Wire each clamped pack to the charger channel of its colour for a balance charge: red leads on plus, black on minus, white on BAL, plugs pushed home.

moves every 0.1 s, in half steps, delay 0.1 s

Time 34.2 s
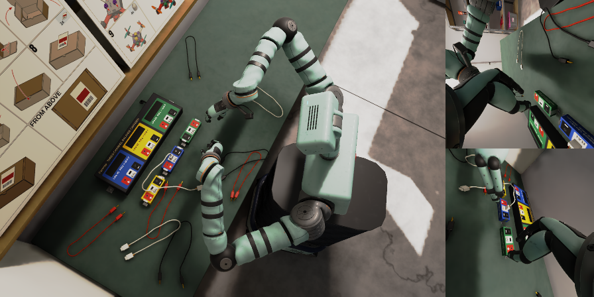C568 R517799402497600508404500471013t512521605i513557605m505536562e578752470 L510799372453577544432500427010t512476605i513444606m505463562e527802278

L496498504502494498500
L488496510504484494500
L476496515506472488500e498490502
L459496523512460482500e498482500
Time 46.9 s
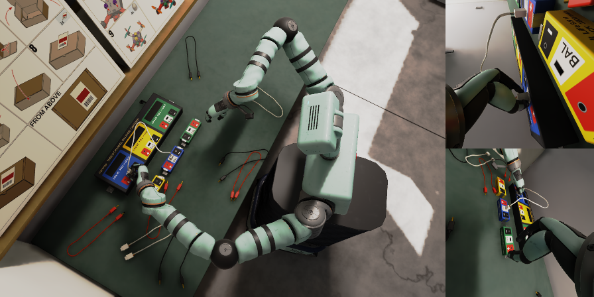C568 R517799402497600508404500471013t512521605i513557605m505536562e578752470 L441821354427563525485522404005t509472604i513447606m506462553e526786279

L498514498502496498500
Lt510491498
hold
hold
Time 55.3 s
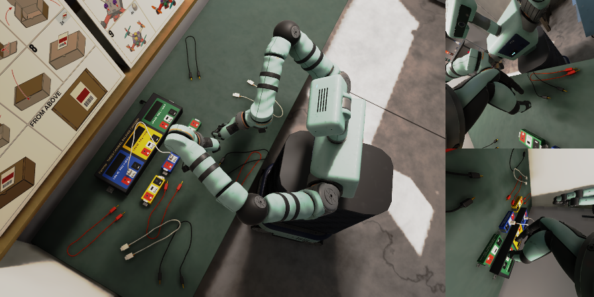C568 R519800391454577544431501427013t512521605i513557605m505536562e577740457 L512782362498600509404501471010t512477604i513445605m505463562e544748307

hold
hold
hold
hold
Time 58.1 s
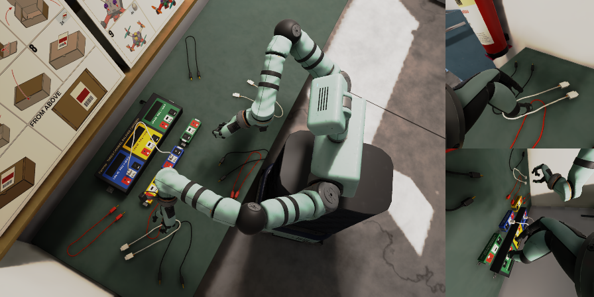C568 R520799392454577544431500427013t512521605i513557605m505536562e577740457 L468813301450584481444485582017t512481604i513440605m505463562e542756299

L463528447476522507500
L467526453480520508500
L469522459482518508500
L473516465488512506500
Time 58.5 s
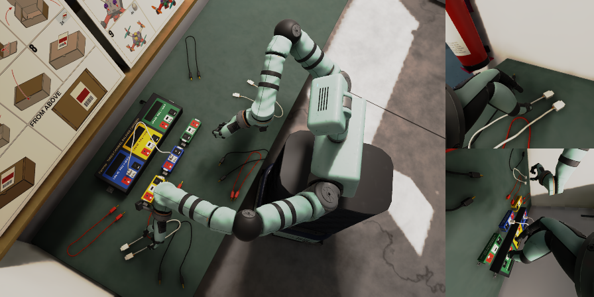C568 R520799392453577544431500427013t512521605i513557605m505536562e577739457 L460819291443579477458495590017t512481604i513440605m505463562e541761297

L481510474
L490502486498500502500
hold
hold
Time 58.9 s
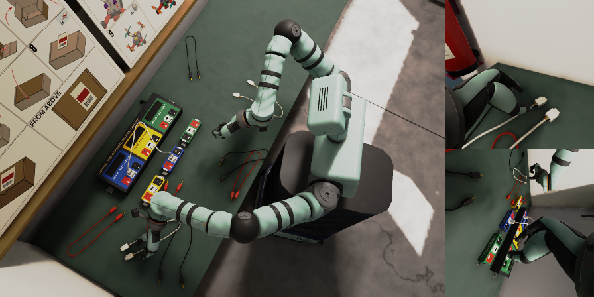C568 R520799392453577544431500427013t512521605i513557605m505536562e577739457 L455822285440577476462500593017t512481604i513440605m505463562e539765296

L504496502
hold
hold
L504494504
hold
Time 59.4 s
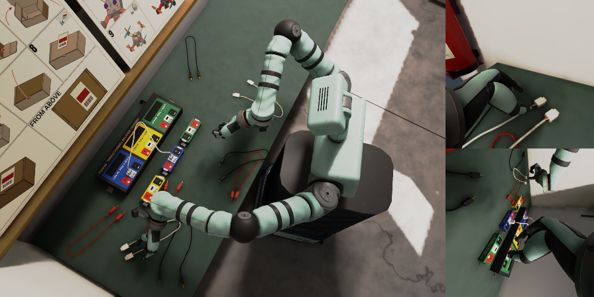C568 R520799392453577544431500427013t512521605i513557605m505536562e577739457 L455822285440576476462500593017t512481604i513440605m505463562e539765296

hold
hold
L490506496500496500500
L476516487500490500500
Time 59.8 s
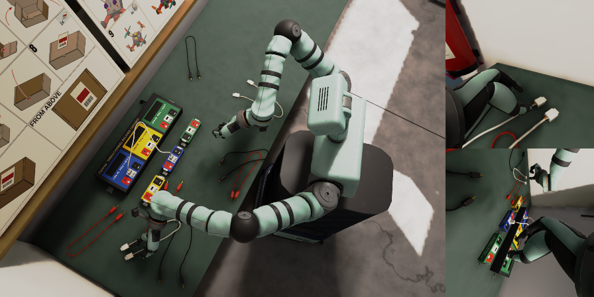C568 R520799392453577544431500427013t512521605i513557605m505536562e577739457 L455822285440576475462500592017t512481604i513440605m505463562e538766298

L474520485500486500500
L478520489500486502500
L484518492498490502500
L488516494498494502500
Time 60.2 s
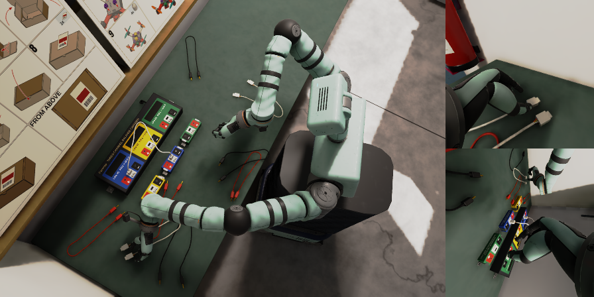C568 R520799392454577544431500427013t512521605i513557605m505536562e577740457 L449827282443577471454500589017t512481604i513440605m505463562e534774304

L494514496
L500510498500500500500
L502506502
L502500508
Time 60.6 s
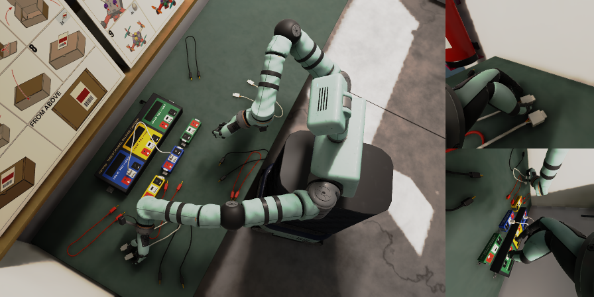C568 R520799392453577544431500427013t512521605i513557605m505536562e577739457 L447831281444576469451500587017t512481604i513440605m505463562e532781308

hold
L504496504
hold
hold
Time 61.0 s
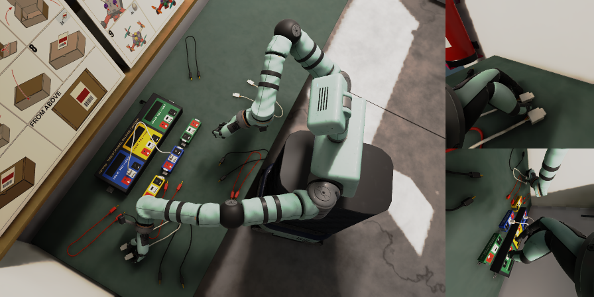C568 R520799392453577544431500427013t512521605i513557605m505536562e577739457 L446832282444576469451500587017t512481604i513440605m505463562e532782309

hold
hold
L506494500
L508494500
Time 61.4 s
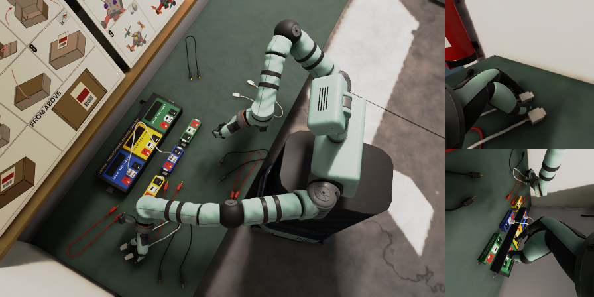C568 R520799392453577544431500427013t512521605i513557605m505536562e577739457 L446832282444576469451500587017t512481604i513440605m505463562e532782309

hold
hold
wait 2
L506498500
hold
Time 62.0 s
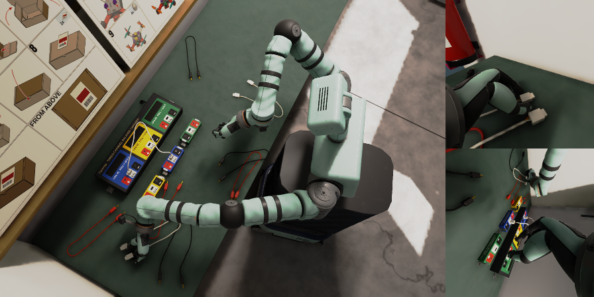C568 R520799392453577544431500427013t512521605i513557605m505536562e577739457 L447832282444576469451500587017t512481604i513440605m505463562e532781309

hold
L504496502
hold
hold
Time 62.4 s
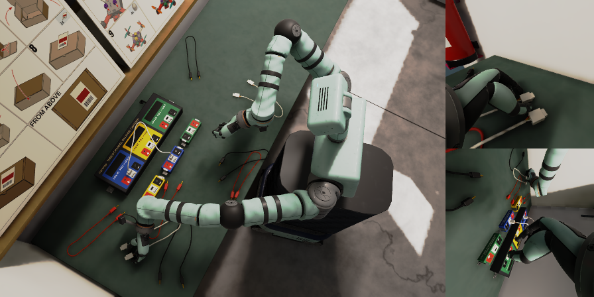C568 R520799392453577544431500427013t512521605i513557605m505536562e577739457 L447832282444576469451500587017t513481604i513440605m505463562e532781309

Lt500496500i500502500
Lt500494500i500504500
Li500504500
Lt500495500i500504500
Lt499496500i500504500
Lt499496500i500504500
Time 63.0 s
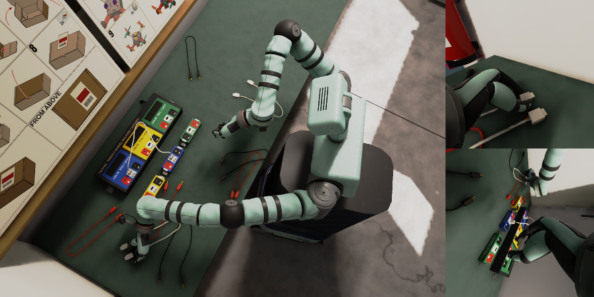C568 R520799392453577544431500427013t512521605i513557605m505536562e577739457 L447832282444576469451500587009t513475605i513445605m505463562e532781309

Lt499496500i500505500
Lt500499500i500501500
Lt500493498i501507498m500500499
Lt501487495i502512495m500500497
Lt500490497i501509497
Lt500493498i501506498m500500497
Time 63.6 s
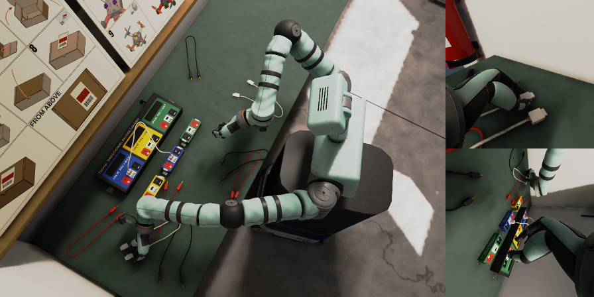C568 R520799392453577544431500427013t512521605i513557605m505536562e577739457 L447832282444576469451500587004t513473604i513448605m505463561e532781309

Lm500500497
hold
Lm500500497
L506492500
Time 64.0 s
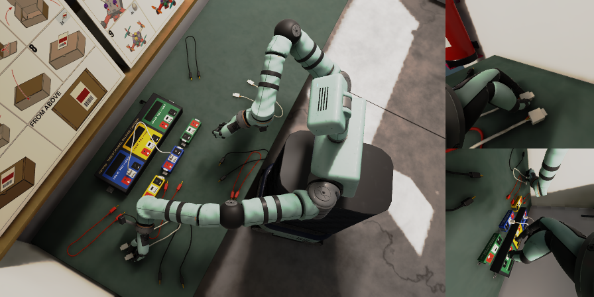C568 R520799392453577544431500427013t512521605i513557605m505536562e577739457 L447832282444576469451500587005t513473604i513448605m505463557e532781309

L508474500
L510454502m500500498
L516442502508494504500
L522436501516488508500
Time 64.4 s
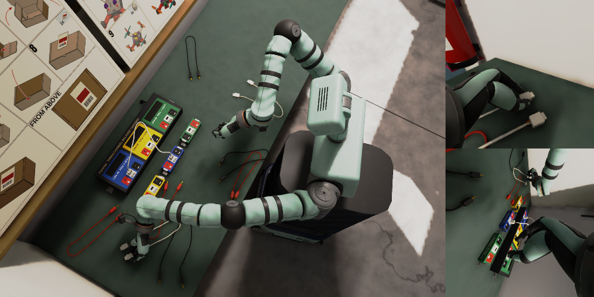C568 R520799392453577544431500427013t512521605i513557605m505536562e577739457 L447826282443576469451499587005t513473604i513447605m505463555e533775306

L526442505522484511500m500499498
L530452507528480511500
L532462511530478511500t500492498i501508498
L532470513530480511500t500490497i501509497
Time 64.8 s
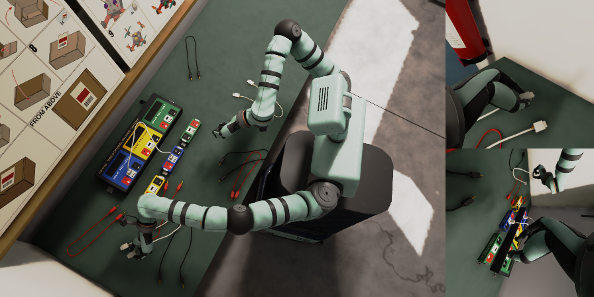C568 R520799392453577544431500427013t512521605i513557605m505536562e577739457 L453815283441577475440479578005t513473604i513447605m505462553e538766300

L530474515528480511500t501489496i502511496
L530478519528480509500t501487496i502513496
L529482523530480507500t501493498i501507498
L527482523530478507500t501491497i501509497
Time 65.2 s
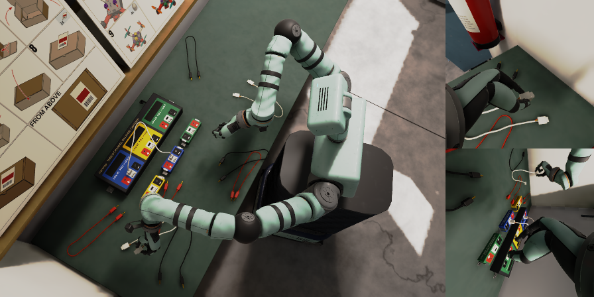C568 R520799392453577544431500427013t512521605i513557605m505536562e577740457 L459810286438577483432459561005t513472604i513448605m505462553e542761293

L525484523530478507500t502489496i502511496
L523488525530480507500t501491497i501509497
L523490529532480507500t501493498i501507498
L523490529532480505500
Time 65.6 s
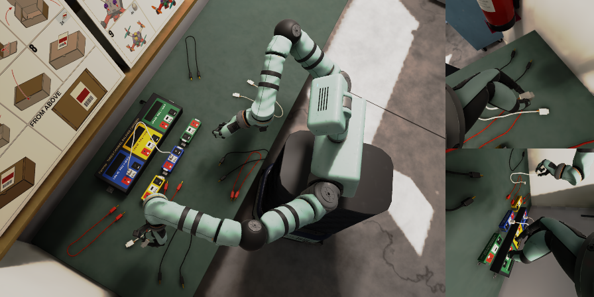C568 R520799392453577544431500427013t512521605i513557605m505536562e577740457 L463808292436576491427443537005t513473604i513448605m505462553e545760288

L521490531530480503500t501491497i501509497
L519492532530480503500t501492498i501507498
L517494532532480503500t501493498
L517494534532480503500t501492498i502508498
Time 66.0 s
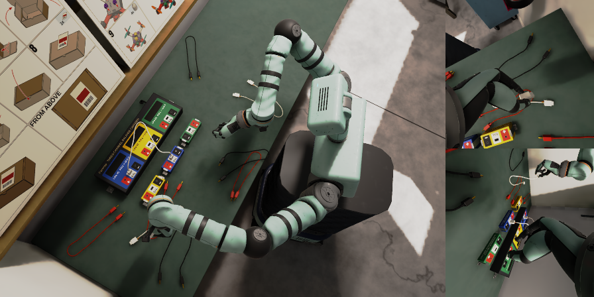C568 R520799392453577544431500427013t512521605i513557605m505536562e577740457 L467807299435576498425435511005t513473604i513448605m505462553e548761283

L515494536532482503500t501490497i502510497
L513494536532482501500t501491498i501508498
L511496536532480501500t501490497i501510497
L509496536532480501500t501488496i501512496
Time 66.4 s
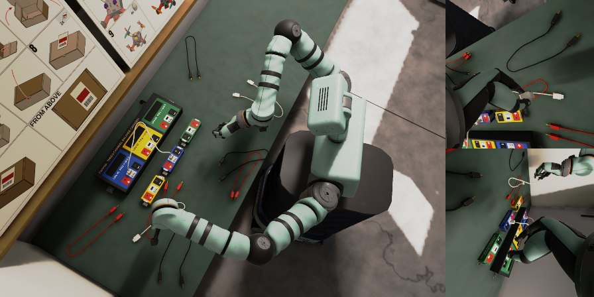C568 R520799392453577544431500427013t512521605i513557605m505536562e577740457 L470806307433574506426435483005t513472604i513447605m505462553e550763279

L509498538532482499500t501487495i502514495
L507498540532482497500t501485495i502515495
L503500540532482497500i503516494
L501500540532482497500
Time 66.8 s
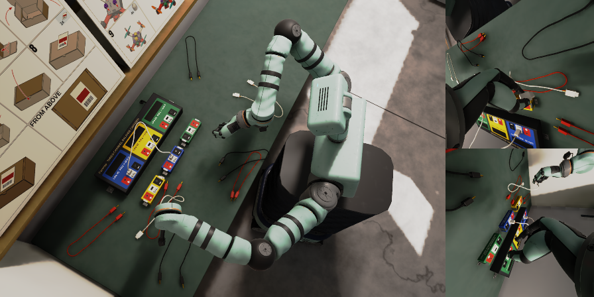C568 R520799392453577544431500427013t512521605i513557605m505536562e577740457 L471806316433572514430443457004t513472604i513448605m505462553e551767277

L501500540532482497500t502485494
L499502540532482497500
L495502540532482497500
L493504540532484495500
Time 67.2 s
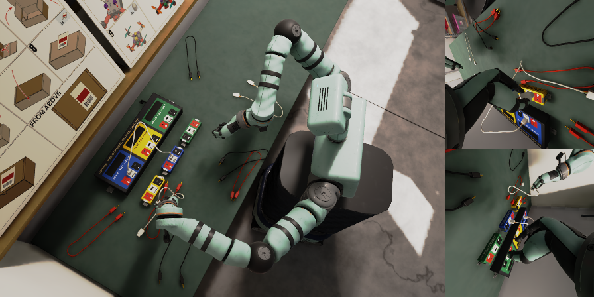C568 R520799392453577544431500427013t512521605i513557605m505536562e577740457 L470807325432570522437458435004t514472604i514448605m505462553e551771275

L491506540532484495500
L489506540532482495500
L487510540532482493500
L485512536532484493500
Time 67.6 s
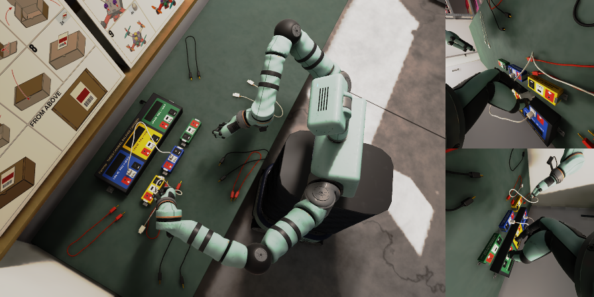C568 R520799392453577544431500427013t512521605i513557605m505536562e577740457 L467810334432567529445480419004t514472604i514448605m505462553e549776275

L485514530528486493500
L485518524522488495500
L488524520514494498500t501487496i501513495e484522516
L492528516t501493498i501508497
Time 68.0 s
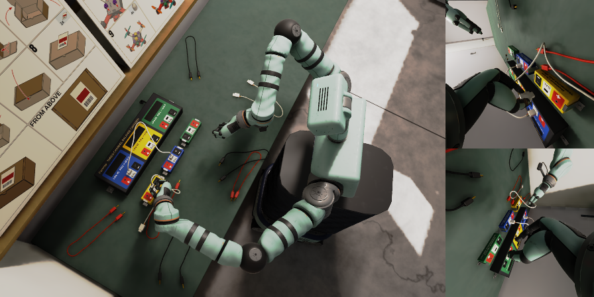C568 R520799392453577544431500427013t512521605i513557605m505536562e577739457 L463814340432565535453499412004t514472604i514448605m505462553e547781277

L498518508500500500500t501494499i501507498
L502506502i501506498
hold
L504496502
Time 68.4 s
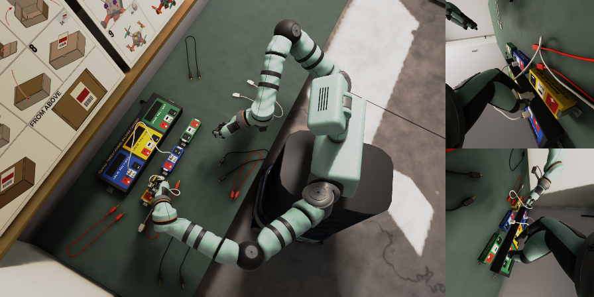C568 R520799392453577544431500427013t512521605i513557605m505536562e577739457 L461818341432564536453500412006t514473604i513448605m505462553e546783278

hold
hold
hold
hold
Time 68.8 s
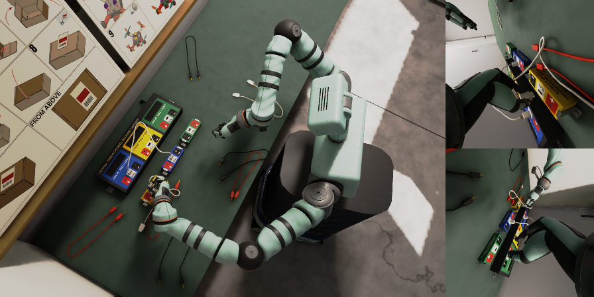C568 R520799392453577544431500427013t512521605i513557605m505536562e577739457 L461818341432564536453500412005t514473604i513448605m505462553e546783278

L502496502
hold
hold
L502504496508506502500
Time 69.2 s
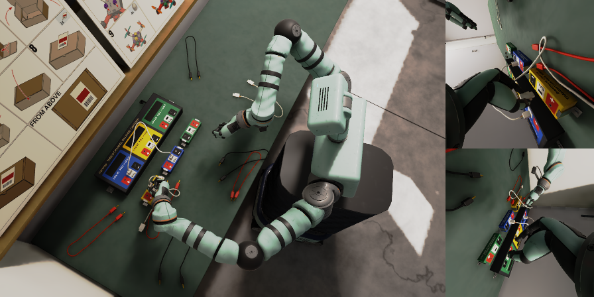C568 R520799392453577544431500427013t512521605i513557605m505536562e577739457 L461818341432564536453500412005t514473604i513448605m505462553e546783278

L502514492516510502500t500494498i501505499m500500501
L502514494512506500500t500495498
L504510500m500501502
L504506502t500496499i500505499
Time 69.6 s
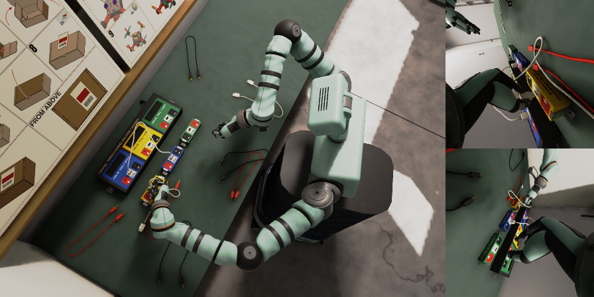C568 R520799392454577544431500427013t512521605i513557605m505536562e577739457 L461821340434561544449506414006t514473604i513447605m505462553e545787278

L504502502502498498500
L504502502506496496500t500496499i500504499m500500501
L504504500506494496500
hold
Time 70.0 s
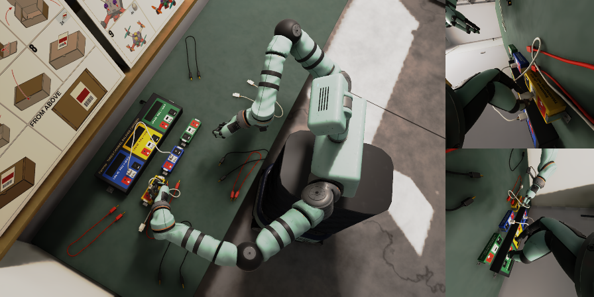C568 R520799392453577544431500427013t512521605i513557605m505536562e577739457 L461822340434561544451509414005t513473604i513447605m505463555e545788278

Lt502495499i501506499
L500500502t502494499i501507498
Lt502493499i501508498m500500499
L502500502t503492498i502509497
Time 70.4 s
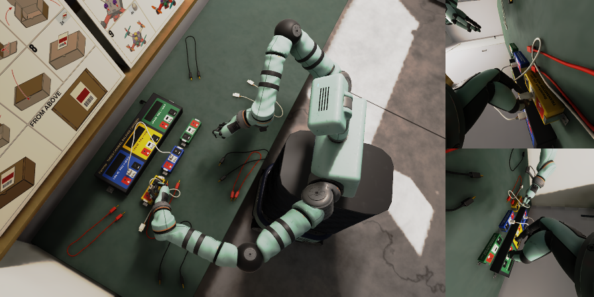C568 R520799392453577544431500427013t512521605i513557605m505536562e577740457 L461823340434561544452511413005t512472604i513447605m505463555e546789277

Lt503491497i502510497m500499498
L502502500500498498500
L502502500502498498500
L502506500504496498500i501510497
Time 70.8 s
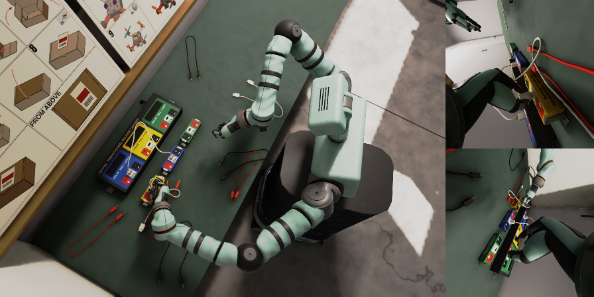C568 R520799392453577544431500427013t512521605i513557605m505536562e577740457 L462823340434561544453512413005t512472604i513447605m505462553e546789277

L500510498504496496500
L500512498504496496500
L500514500504494496500
L498514500504494496500
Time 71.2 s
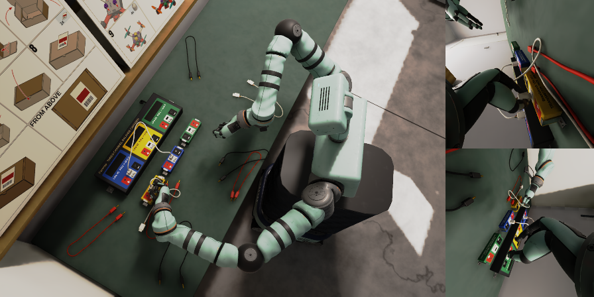C568 R520799392453577544431500427013t512521605i513557605m505536562e576740457 L462824340434561544456516412004t511471603i513447605m505462553e546790276

L498512500504494496500t505493498
L500514498504494496500
L500516498504496496500
L498514498
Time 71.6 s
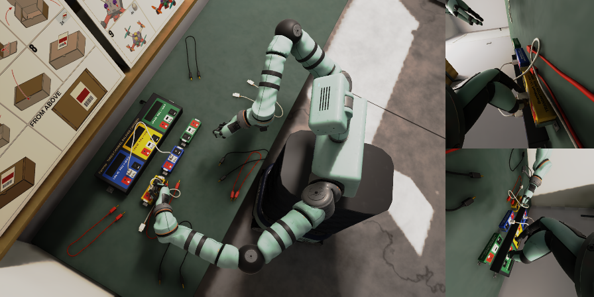C568 R520799392453577544431500427013t512521605i513557605m505536562e576740457 L462825340434561544460521411004t511470603i513446605m505462553e547792276

hold
Lt507495499
hold
L498508500t506496500i501509498
L500504500500500500500t502499500i500503499
L502500500t500501500i500499500
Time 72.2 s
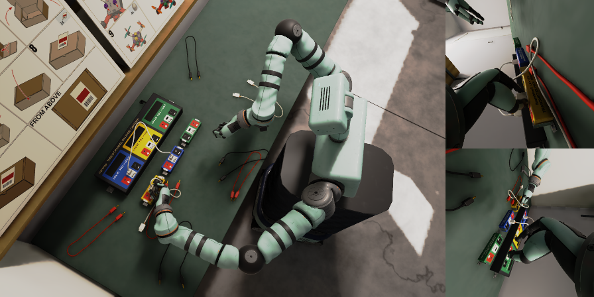C568 R520799392453577544431500427013t512521605i513557605m505536562e576740457 L462826340434560544460522411004t510470603i512445606m505462553e547792276

Lt500502500i500499500
L504496502500500500500
L510490498
L516484492
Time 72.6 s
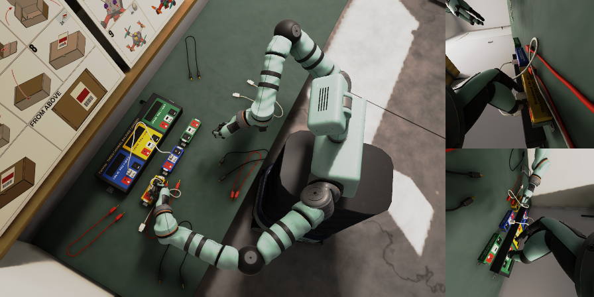C568 R520799392454577544431500427013t512521605i513557605m505536562e577740457 L462826340434560545460522411006t509471603i512442606m505462553e548792275

L522474489
L524466487
L526460485t501503501i500501500m500501503
L526456485t502504501m500500505
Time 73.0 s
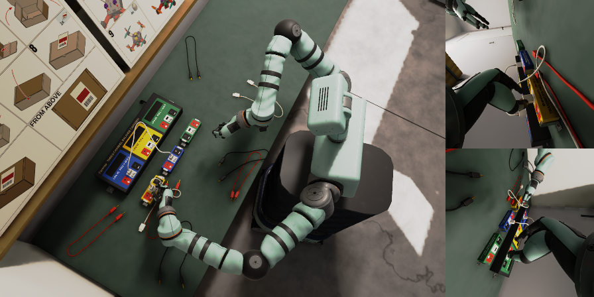C568 R520799392453577544431500427013t512521605i513557605m505536562e577739457 L466820337434560545460522411006t510471603i512443606m505462553e552787270

L518470490t502504501i500501500m500501503
Lt502503501m500501505
hold
Lm500500504
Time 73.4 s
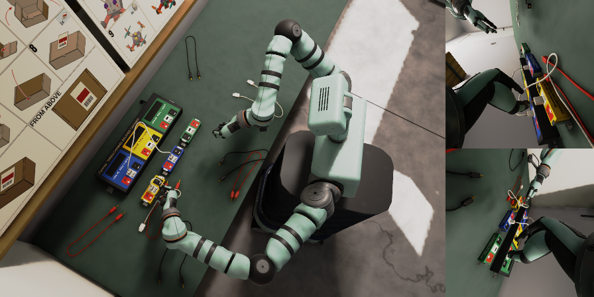C568 R520799392453577544431500427013t512521605i513557605m505536562e577739457 L469816335434560545460522411009t512476604i512444606m506464558e554785268

hold
L504496502m500500502
L512486510498502500500
L527472527496504500500
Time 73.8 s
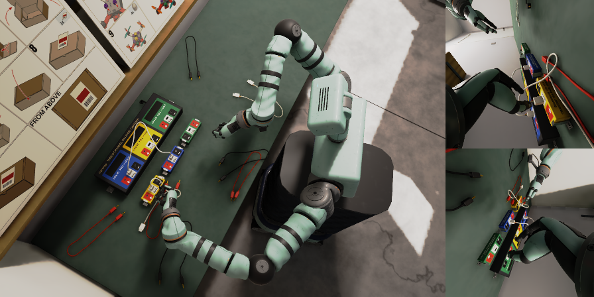C568 R520799392453577544431500427013t512521605i513557605m505536562e577739457 L470815336434560545459522411010t512476605i512444606m506464562e554785268

L541456543494506500500
L551442553492510498500
L559436559490512498500
L560434563490512500500
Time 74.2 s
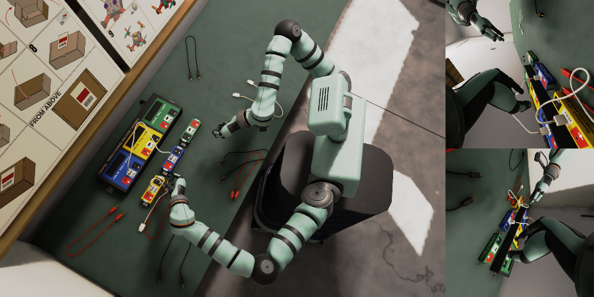C568 R520799392453577544431500427013t512521605i513557605m505536562e577739457 L480804347437564545454516413010t512476605i512444606m506464562e556777268

L560434563490512498500
L560434563490512498500
L560434563490512498500
L560434563490514498500
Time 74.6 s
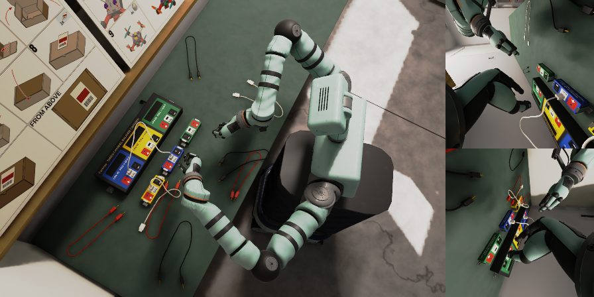C568 R520799392454577544431500427013t512521605i513557605m505536562e577739457 L493790361442568545447510416010t512476605i512444606m506464562e555770271

L558432563492514498500e481466534
L560432563492512498500e483462536
L560434563490512498500
L560434563490512498500
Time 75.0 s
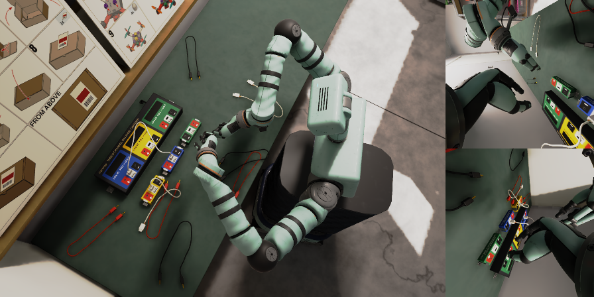C568 R520799392454577544431500427013t512521605i513557605m505536562e577740457 L505777373447572545440506420010t512476605i512444606m506464562e552764276

L557440559492510500500
L549446551492510500500
L539456541494508498500
L531466533496506498500
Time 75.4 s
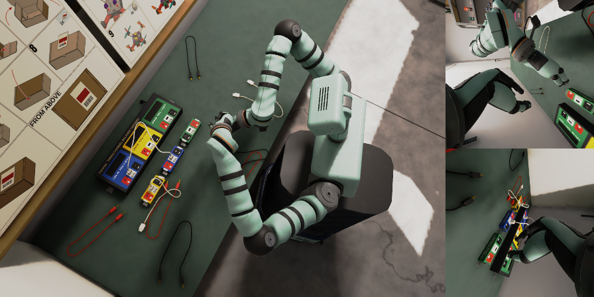C568 R520799392453577544431500427013t512521605i513557605m505536562e577740457 L517764386452576544434501425010t512476605i512444606m506464562e548754288

L522478521498504500500
L510488508
hold
hold
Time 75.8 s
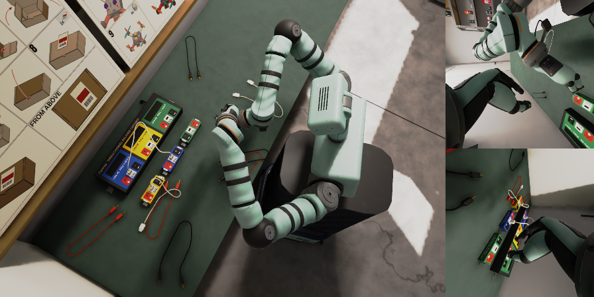C568 R520799392453577544431500427013t512521605i513557605m505536562e577740457 L520762388453576544432500426010t512476605i512444606m506464562e548752291

hold
hold
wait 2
L502500500
hold
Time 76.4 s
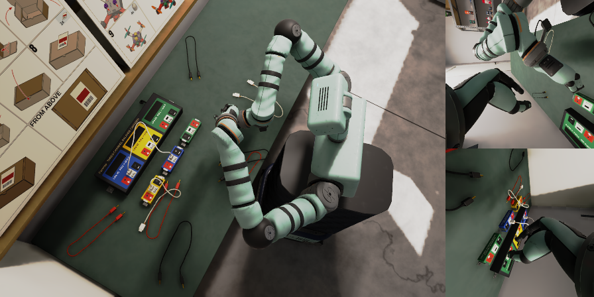C568 R520799392453577544431500427013t512521605i513557605m505536562e577740457 L519762388453576544432500426010t512476605i512444606m506464562e548752291

hold
L504496502
hold
Le484520510
Le468546515
Le464554519
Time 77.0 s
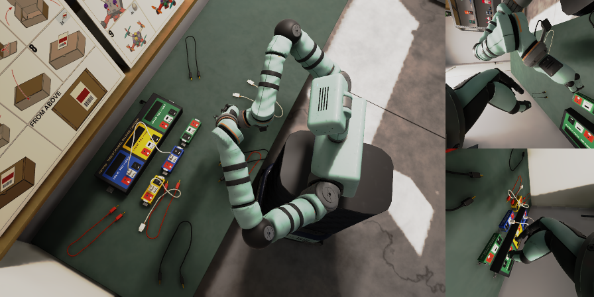C568 R520799392453577544431500427013t512521605i513557605m505536562e577740457 L520762388453576544432500426010t512476605i512444606m506464562e545757292

L502498502500502500500e463554525
Re496504498 Le465556529
Le467556535
Le469560539
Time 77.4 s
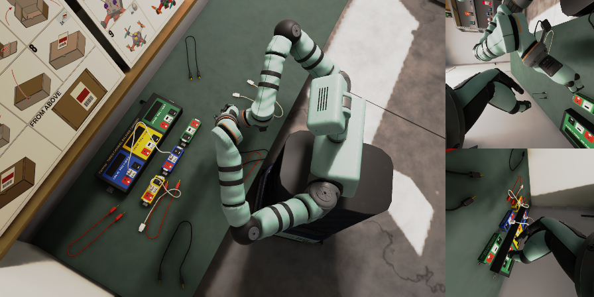C568 R520799392453577544431500427013t512521605i513557605m505536562e577739457 L520762388453576544432500427010t512476605i512444606m506464562e538769297

Le471558547
Le479546540
hold
hold
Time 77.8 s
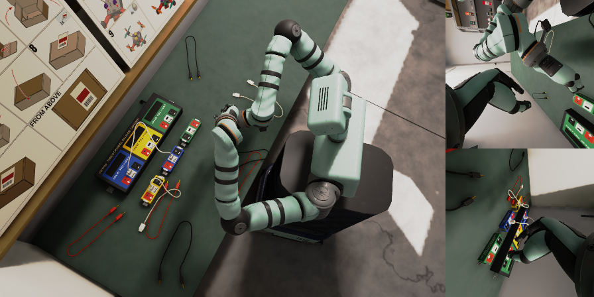C568 R520799392454577544431500427013t512521605i513557605m505536562e577740457 L519762388453577544432501427010t512476605i512444606m506464562e533778304

hold
hold
hold
B500505497
